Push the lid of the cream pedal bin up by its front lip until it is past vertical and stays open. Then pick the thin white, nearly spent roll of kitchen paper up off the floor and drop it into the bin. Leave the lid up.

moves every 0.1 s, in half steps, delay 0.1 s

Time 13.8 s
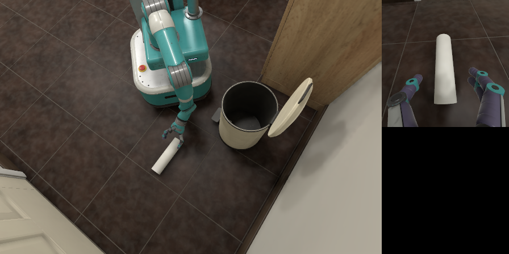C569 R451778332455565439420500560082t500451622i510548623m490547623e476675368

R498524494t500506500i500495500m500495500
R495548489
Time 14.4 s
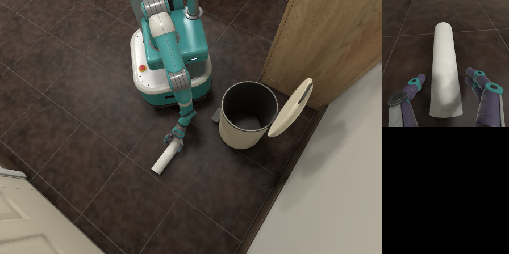C569 R449794328455565439420499560068t500457622i510540623m490540623e473691372

R497534495t500503500i500495500m500495500
R498524497t500504500i500495500m500495500
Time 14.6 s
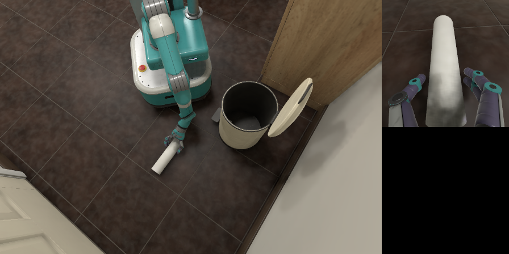C569 R449797328455565439420500560066t500458622i510538623m490538623e472695374

Rt500504500i500495500m500495500
Rt500503500i500495500m500495500
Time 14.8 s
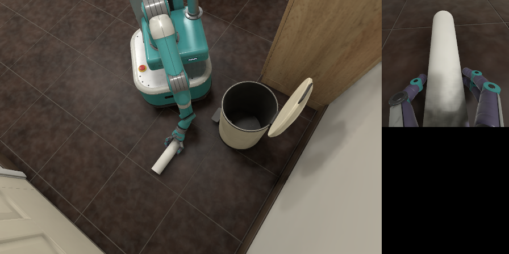C569 R449798328455565439420500559060t500460622i510535623m490535623e471697375

R500500500t500503500i500495500m500495500
Rt500503500i500495500m500495500
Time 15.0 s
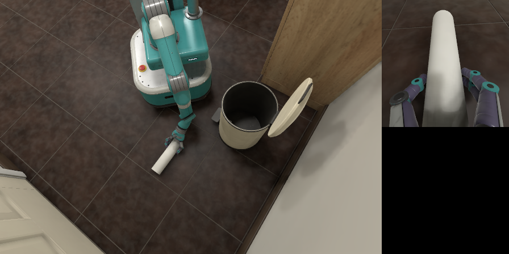C569 R449798328455565439420500559055t500462622i510532623m490531623e471697375

Rt500504500i500495500m500495500
Rt500499500i500501500m500495500
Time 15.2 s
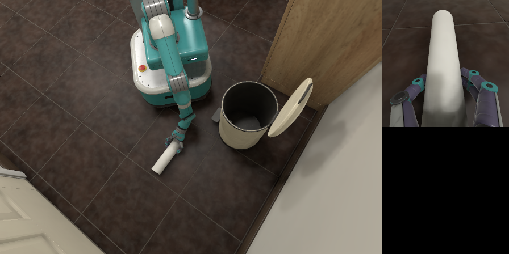C569 R449798328455565439420500559053t500462622i510531623m490529623e471697375

R500498500t500501500i500499500m500499500
R500490500502498503500t500506499i500496499m500497499
R501478497506496508500t500512499i500492499m500494499
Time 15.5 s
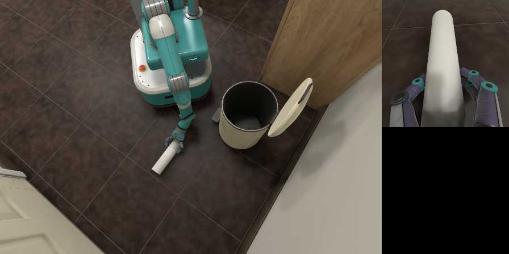C569 R449798328455565439419499559054t500462622i510531623m490529623e471696374

R503460498509492513500t500515498i500490498m500491498
R506446498512488518500i500490499
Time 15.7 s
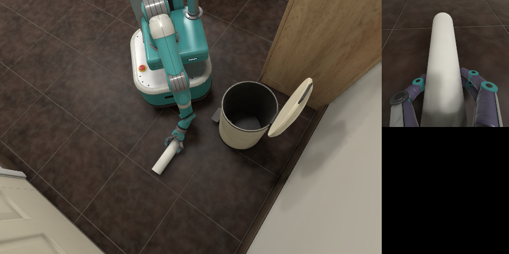C569 R449795328454565440418495557051t500464622i510531623m490529623e473692372

R513436501517484522500t500514498i500488498m500489498
R518430502518480524500i500488498m500489498
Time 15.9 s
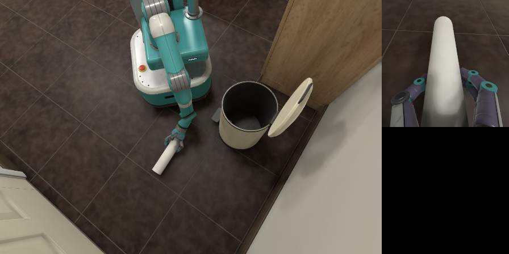C569 R450789328452565441416486552048t500466622i510530623m490528623e475685370

R526426502517478522500
R530426501517478522500
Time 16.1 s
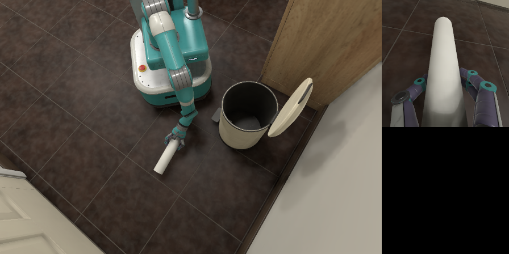C569 R452781328452565441414475544047t500466622i510528623m490526623e478677369

R536424503517476522500
R538422503519476521500
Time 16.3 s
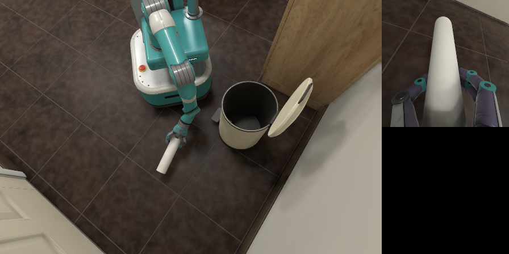C569 R457771328452565441412464532045t500467622i510528623m490526622e481668369

R541420504518476519500
R542420505516476520500
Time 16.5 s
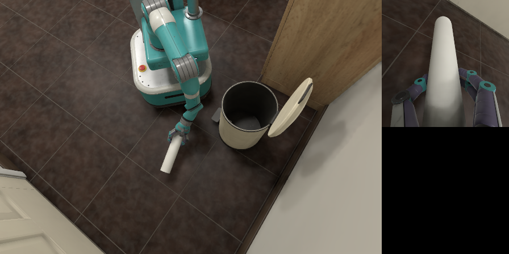C569 R461762329453565441413455521045t500467622i510527623m490525622e485659371

R546416507515474519500
R549414508517474518500
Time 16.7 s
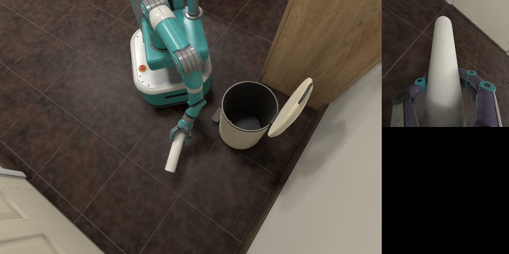C569 R465755329453565440414450512045t500467622i510527623m490525622e488651373

R550412510515474519500
R553410510515472519500
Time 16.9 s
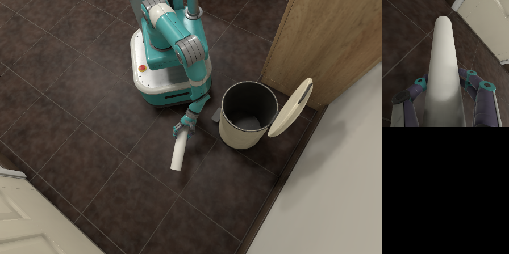C569 R470746330455566440417444501045t500467622i510527623m490525622e490641377

R553412510514472517500
R554412512513472515500
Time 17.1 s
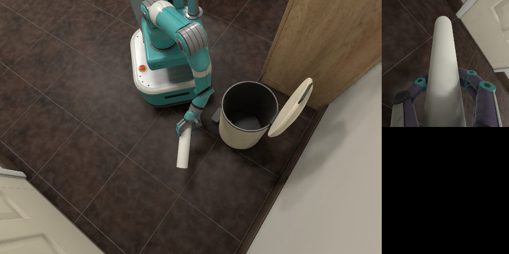C569 R478734332458566438423438486045t500467622i510527623m490525622e492632382

R554412516513472515500
R556412518511470517500
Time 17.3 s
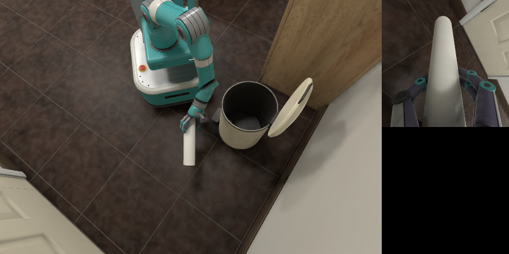C569 R482726333460567437427435478045t500467622i510527623m490525622e492624387

R558414518510470515500
R558416521509470513500
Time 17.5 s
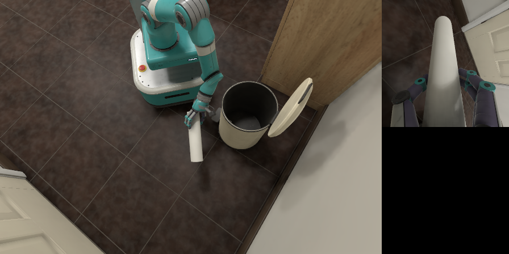C569 R490715336464567435436432465045t500467622i510527623m490525622e492617394

R556418522507468514500
R557422524507468514500
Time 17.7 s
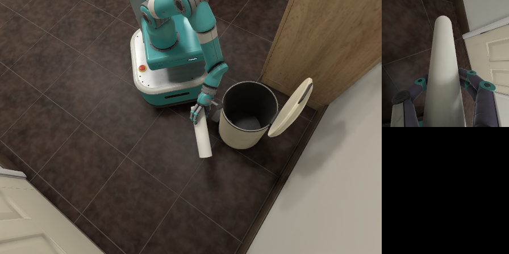C569 R496706338469567433445430455045t500467622i510527623m490525622e491610400

R558426526507468514500
R557432527507468514500
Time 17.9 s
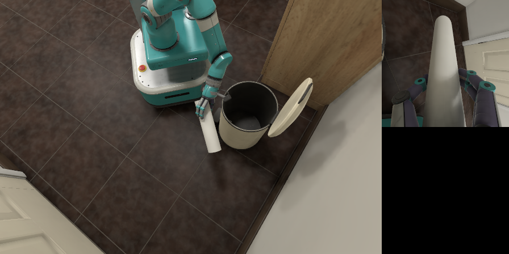C569 R501699341472568432452429449045t500467622i510527623m490525622e489605406

R552440527506468515500
R551448529506468515500
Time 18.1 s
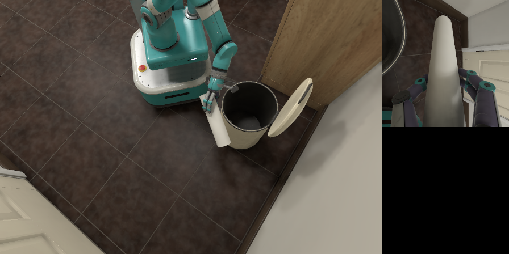C569 R507692344477568430462428442045t500467622i510527623m490525622e488602411

R551456529507468517500
R549464530507470517500
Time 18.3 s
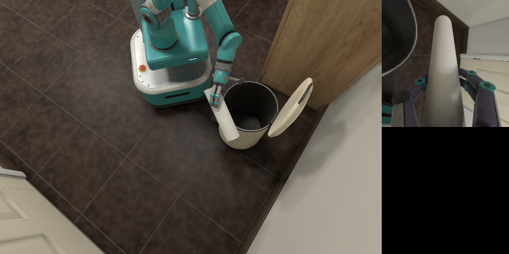C569 R513687347481568429474427437045t500467622i510527623m490525622e487600414

R546474529507470517500
R543484529508470519500
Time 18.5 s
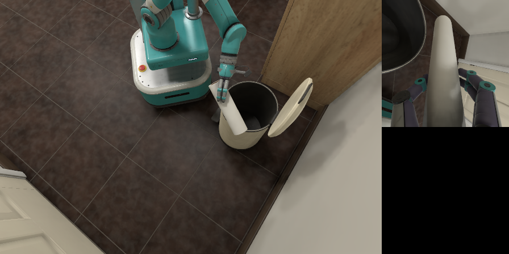C569 R518683350485569429486427433045t500467622i510527623m490525622e487599417

R542496527506470520500
R540506526506470520500
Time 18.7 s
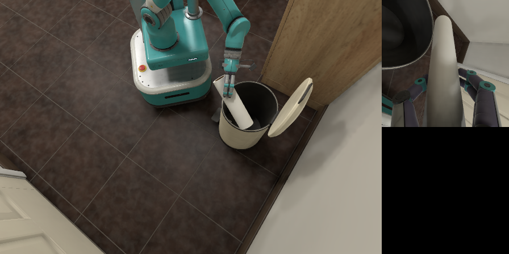C569 R523682353488570429500429430045t500467622i510527623m490525622e488599419

R537518523509472520500
R535526520510472522500
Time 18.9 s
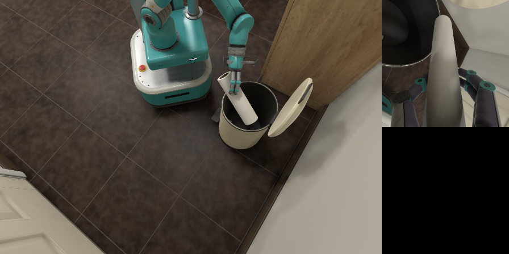C569 R527683356490570430513431429045t500467622i510527623m490525622e490600419

R533536516508474523500
R532546515508474523500
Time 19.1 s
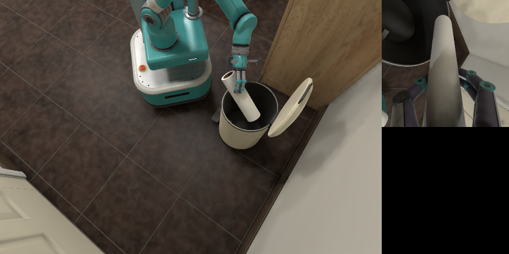C569 R532688358491572432529436429045t500467622i510527623m490525622e493602419

R533556509507476524500
R533562506505478525500
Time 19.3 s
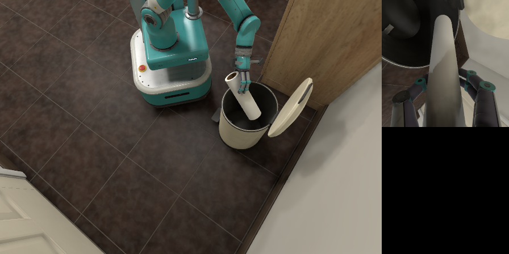C569 R534692359490573433539440430045t500467622i510527623m490525622e498606418

R530564501504480524500
R527560496503484519500
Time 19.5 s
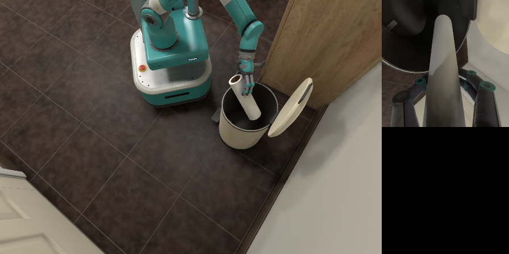C569 R539701360488573433552447433045t500467622i510527623m490525622e504612416

R520548494501488516500
R515534494499492513500
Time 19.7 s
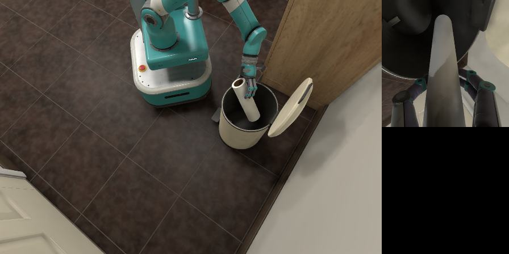C569 R541706359486573433558451435045t500467622i510527623m490525622e508617415

R508518497
R502506499
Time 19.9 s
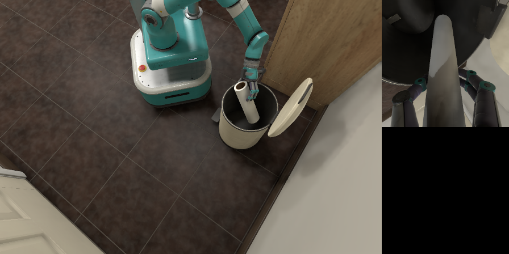C569 R542709359485572433561453436045t500467622i510527623m490525622e509619415

hold
hold
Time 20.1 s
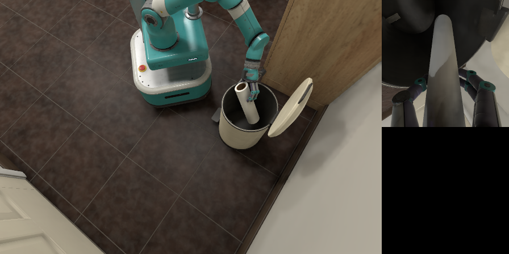C569 R542709359485572432561453436045t500467622i510527623m490525622e509619414

Rt500506499i500495499m500496499
R500500500t500501500i500499500m500499500
Rt500498500i500502500m500502500
Rt500498500i500503500m500503500
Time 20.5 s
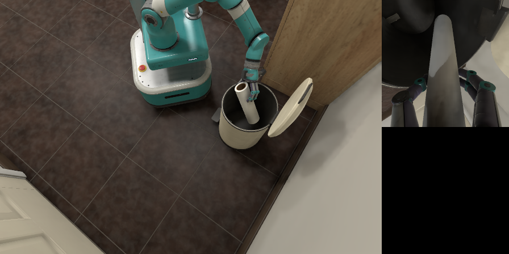C569 R542709359485572432561453436047t500466622i510528623m490526623e509619414

Rt500497500i500504500m500504500
Rt500493500i500510500m500511500
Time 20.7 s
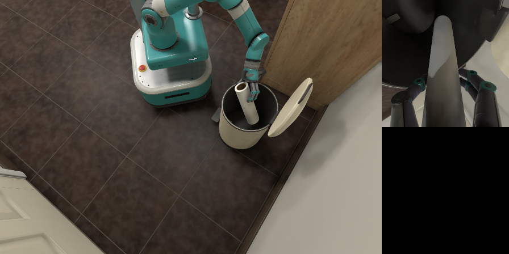C569 R542709359485572432561453436051t500464622i510530623m490528623e509619414

Rt500488500i500512500m500514500
Rt500492500i500510500
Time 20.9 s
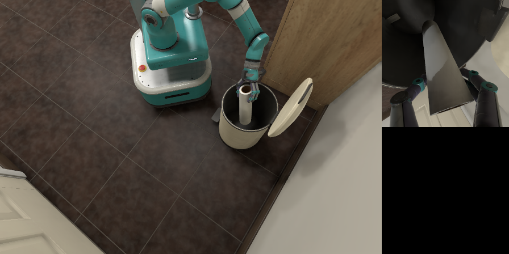C569 R542709359485572432561453436059t500460622i510535623m490533623e509619414

Rt500498500m500507500
hold
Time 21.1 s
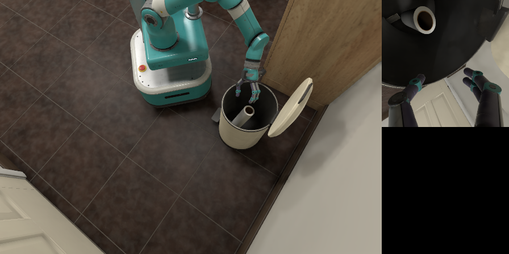C569 R542709359485572432561453436072t500454622i510541623m490541623e509619414

hold
hold
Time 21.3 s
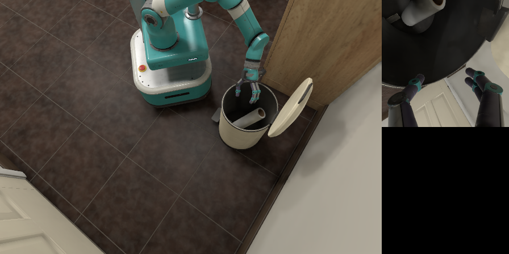C569 R542709359485572432561453436072t500456622i510542623m490542623e509619414

R501490504
R498470511
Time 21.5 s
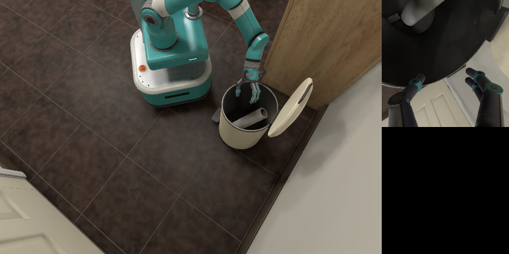C569 R542709359485572432560453436072t500456622i510542623m490542623e509619415

R495446521
R493426529
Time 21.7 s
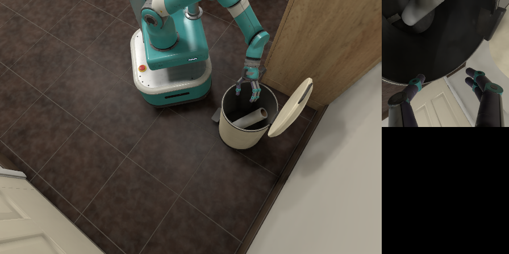C569 R541703361485572432560452436072t500456622i510542623m490542623e507615417

R494410533
R493402536
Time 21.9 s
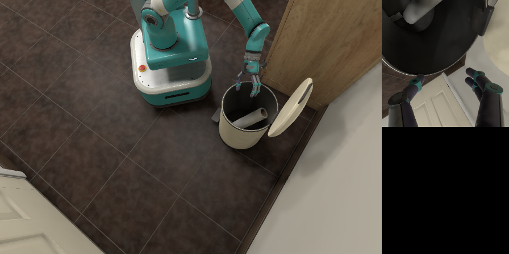C569 R541696364486572432561452436072t500456622i510542623m490542623e502609420

R493406536
R492416534
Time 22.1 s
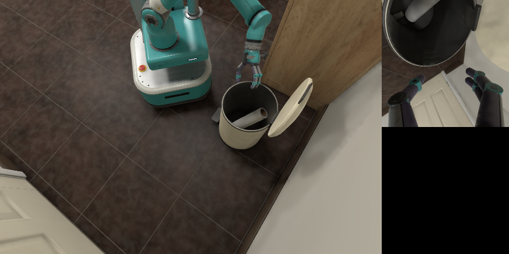C569 R540685368486572432561452436072t500456622i510542623m490542623e497604424

R495430528
R496448519
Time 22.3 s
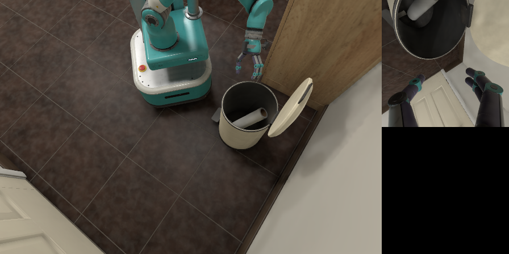C569 R539676371486572432561452436072t500456622i510542623m490542623e493600426

R498470511
hold
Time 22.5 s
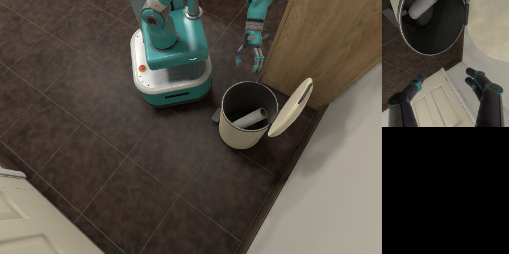C569 R539671373485572432561452436072t500456622i510542623m490542623e491599427

R500498500
hold
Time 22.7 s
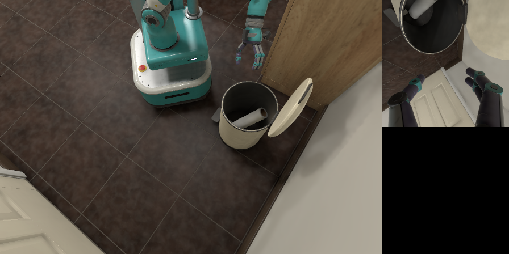C569 R539671373485572432561453436072t500456622i510542623m490542623e491599428

hold
hold
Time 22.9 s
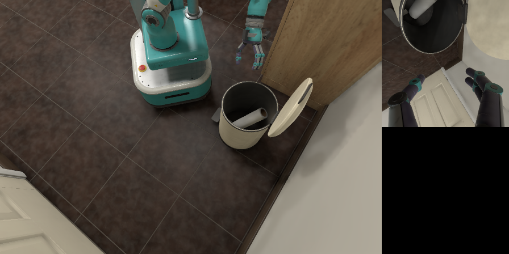C569 R539671373485572432560453436072t500456622i510542623m490542623e491599428

hold
hold
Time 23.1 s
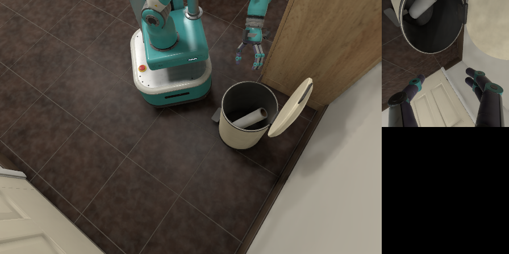C569 R539671373485572432560453436072t500456622i510542623m490542623e491599427

hold
hold
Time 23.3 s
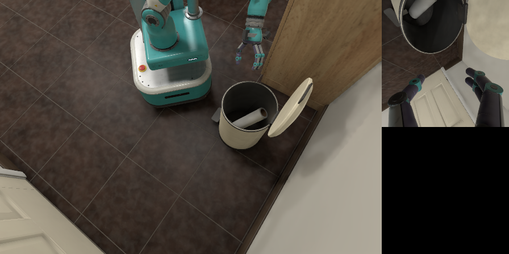C569 R539671373485572432560453436072t500456622i510542623m490542623e491599427

hold
hold
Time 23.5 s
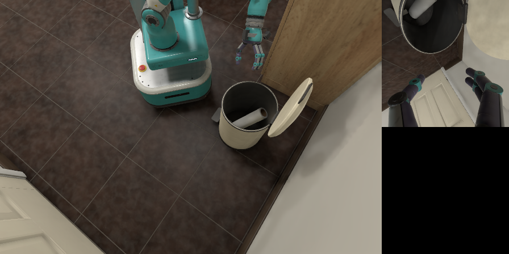C569 R539671373485572432560453436072t500456622i510542623m490542623e491599427

done
